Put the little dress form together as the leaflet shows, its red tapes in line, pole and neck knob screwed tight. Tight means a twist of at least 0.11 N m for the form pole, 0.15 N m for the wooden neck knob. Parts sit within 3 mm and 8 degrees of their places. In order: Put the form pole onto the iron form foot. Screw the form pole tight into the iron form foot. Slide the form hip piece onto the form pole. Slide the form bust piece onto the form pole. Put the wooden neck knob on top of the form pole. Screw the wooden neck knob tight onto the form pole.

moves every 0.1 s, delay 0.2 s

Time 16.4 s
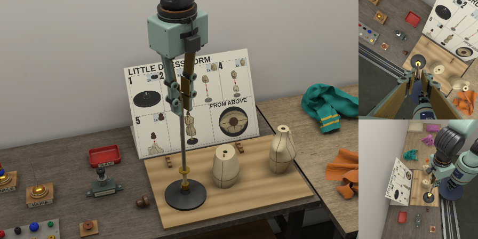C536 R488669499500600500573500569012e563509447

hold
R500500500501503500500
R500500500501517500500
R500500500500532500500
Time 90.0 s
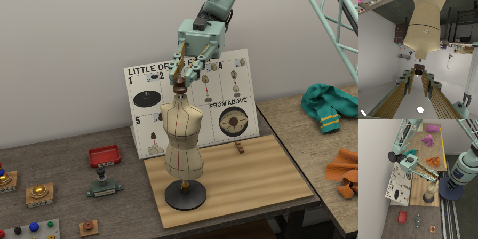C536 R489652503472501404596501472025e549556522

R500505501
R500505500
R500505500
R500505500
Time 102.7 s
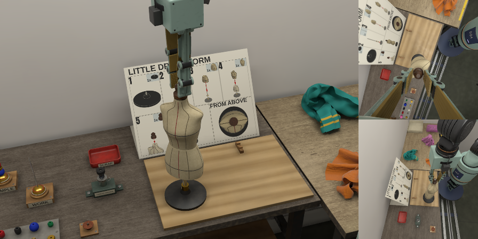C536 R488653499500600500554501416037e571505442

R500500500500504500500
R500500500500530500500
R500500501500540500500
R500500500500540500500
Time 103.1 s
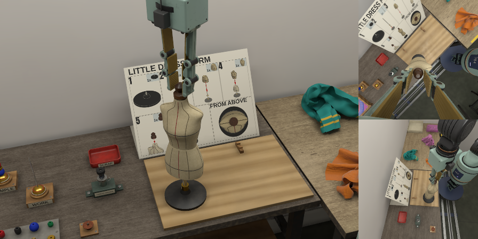C536 R488653499500600500567501426029e571505442

R500500500500540500500
R500500500500540500500
R500500500500540500500
R500500500500540500500
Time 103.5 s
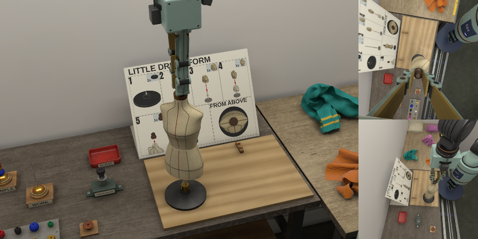C536 R488653499500600500512500401025e571505442

R500500500500539500500
R500500500500539500500
R500500500500540500500
R500500500500540500500
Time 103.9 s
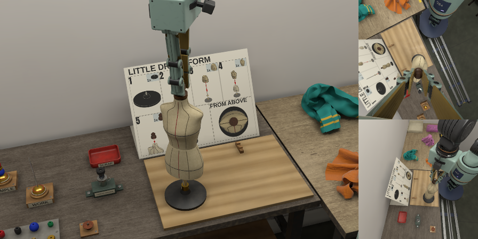C536 R488653499500600500453500412025e570505442

R500500500500539500500
R500500500500539500500
R500500500500540500500
R500500500500540500500
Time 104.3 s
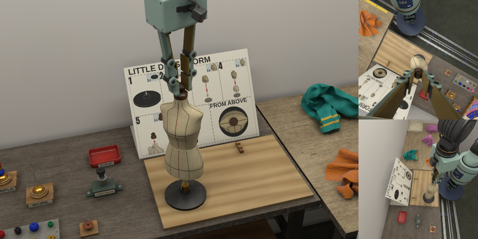C536 R488653498501600500411501454025e570505442

R500500500500539500500
R501500500500540500500
R501500500500540500500
R500500500500539500500
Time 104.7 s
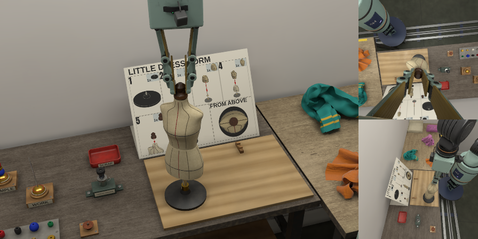C536 R488653498501600500401501513025e570505442

R500501500500539500500
R500500500500540500500
R501500500500540500500
R501501500500539500500
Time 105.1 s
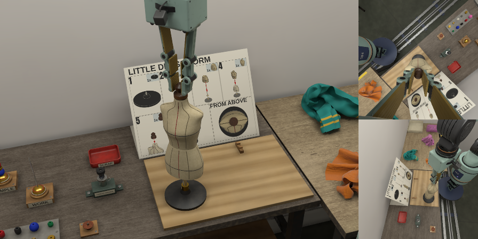C536 R488653498500600500426501567025e570505442

R501501500500539500500
R500501500500540500500
R500501500500540500500
R501501500500539500500
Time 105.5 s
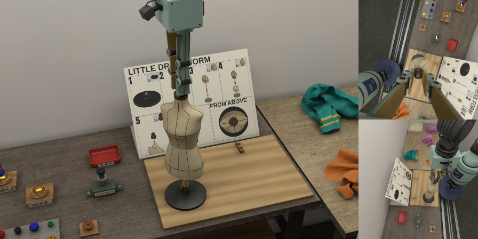C536 R488653499500600499478501598025e570505442

R501501500500539500500
R501501500500529500500
R500501500500513500500
hold
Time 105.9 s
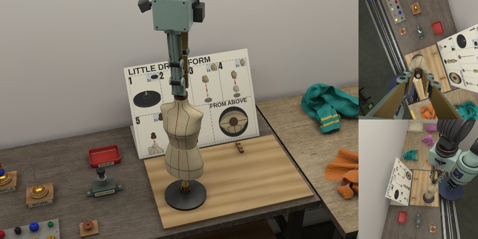C536 R488653499499600499536501593025e571505442

hold
R501500500500483500512
R501501500500466500500
R500500500500460500500
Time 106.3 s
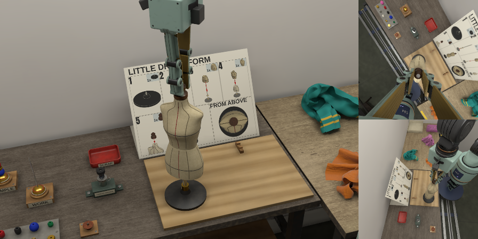C536 R488653499499600500539501592025e571505442

R500500500500460500500
R500500500500460500500
R500500500500460500500
R500500500500461500500
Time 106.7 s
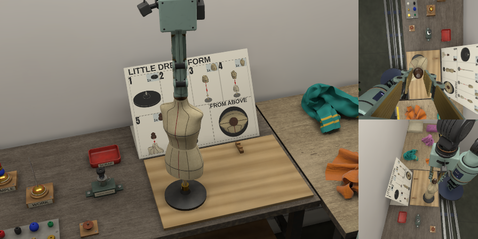C536 R488653498500600499479501598037e570505442

R500500500501461500500
R500500500501460500500
R500500500500460500500
R500500500500461500500
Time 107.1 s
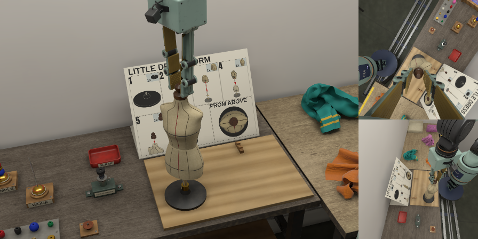C536 R488653499500600500427500568037e571505442

R500500500500461500500
R500500500500461500500
R500500501500460499500
R500500500500460499500
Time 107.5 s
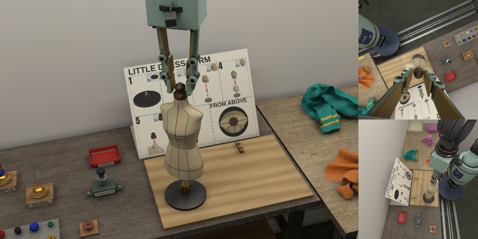C536 R488653499500600500400500507037e571505442

R499500499500461500500
R500500500500461500500
R500500500500460500500
R500500500500460500500
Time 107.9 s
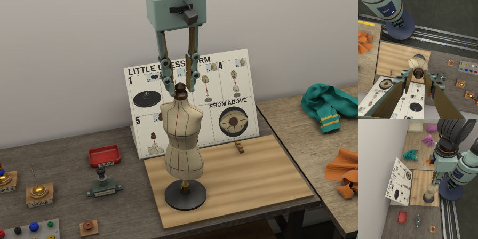C536 R488653499501600500414501449037e570505442

R500500500500461500500
R500500500500461500500
R500500500500461500500
R500500500500460500500
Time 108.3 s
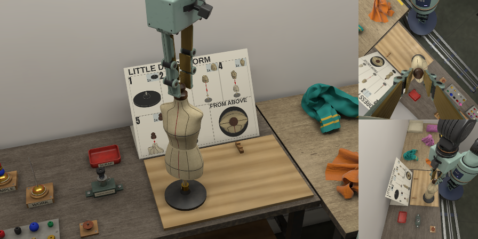C536 R488653499500600500452500412037e570505442

R500500500500460500500
R500500500500461500500
R500500500500461500500
R500500500500460500500
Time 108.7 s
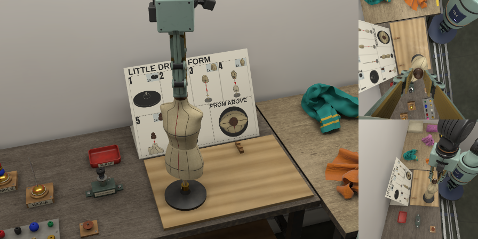C536 R488653499500600500511500401037e570505442

R500500500500460500500
R500500500500461500500
R500500500500473500463
R500500500500504500500
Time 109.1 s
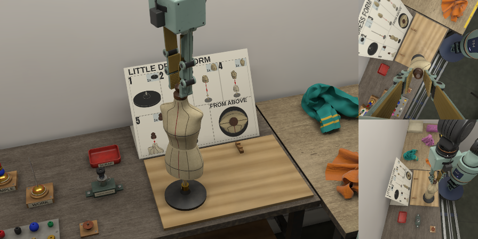C536 R488653499500600500566500425037e571505442

R500500500500530500500
R500500500500540500500
R500500500500541500500
R500500500500540500500
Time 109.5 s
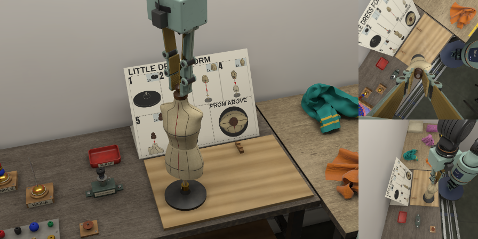C536 R488653499500600500555500417025e570505442

R500500500500540500500
R500500500500540500500
R500500500500539500500
R500500500500539500500
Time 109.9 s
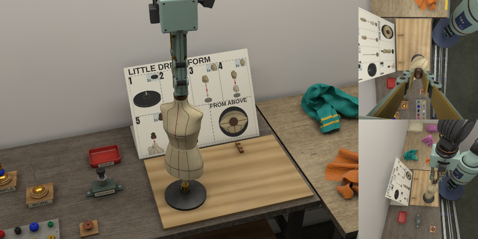C536 R488653499500600500489500401025e570505442

R500500500500540500500
R500500500500540500500
R500500500500539500500
R500500500500539500500
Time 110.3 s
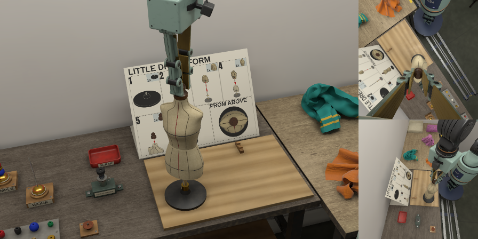C536 R488653499500600500440500420025e570505442

R500500500500540500500
R500500500500540500500
R500500500500540500500
R500500500500540500500
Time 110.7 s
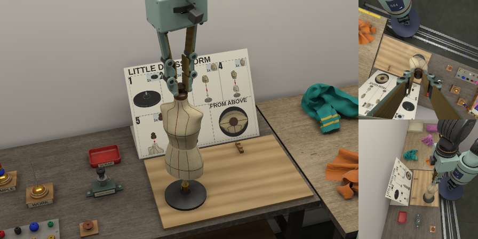C536 R488653499500600500405500468025e570505442

R500500500500539500500
R501500500500539500500
R501500500500540500500
R500500500500540500500
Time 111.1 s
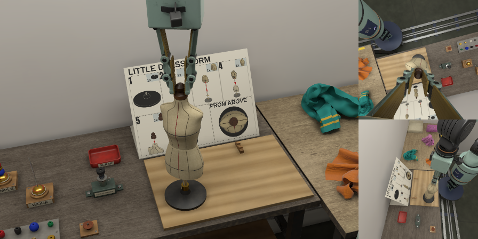C536 R488653499500600500406500535025e570505442

R500500500500540500500
R500500500500539500500
R501500500500539500500
R500500500500540500500
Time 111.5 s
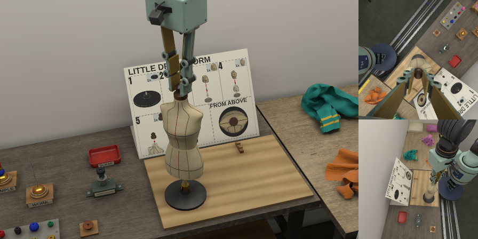C536 R488653499500600500438500578025e570505442

R501500500500540500500
R500500500500539500500
R500500500500540500500
R500500500500540500500
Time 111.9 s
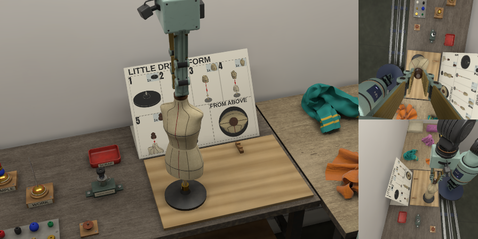C536 R488653499500600500493500600025e570505442

R501500500500529500500
R501500500500513500500
hold
hold
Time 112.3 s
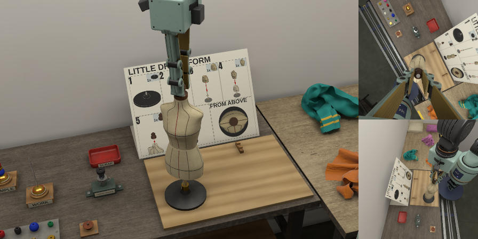C536 R488653499500600500541500591025e570505442

R500500500500483500512
R500500500500466500500
R500500500500460500500
R500500500500460500500
